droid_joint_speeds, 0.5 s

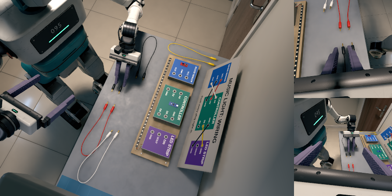R joints 54 64 -16 114 -39 91 -37, 315 -169 357, -15 86 -49, 99 16 -4, 128. L joints 18 40 -30 135 -120 84 -11, 357 75 52, 21 -56 -80, -93 -36 1, 30. Torso joints 343. Camera 732 -214 1071, -21 28 -94, 78 63 2

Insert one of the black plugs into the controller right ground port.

[0.00, 0.00, 0.00, 0.00, 0.00, 0.00, 0.00, 0.00, -0.07, -0.02, -0.05, -0.02, -0.13, -0.08, -0.01, 0.77, 0.000]
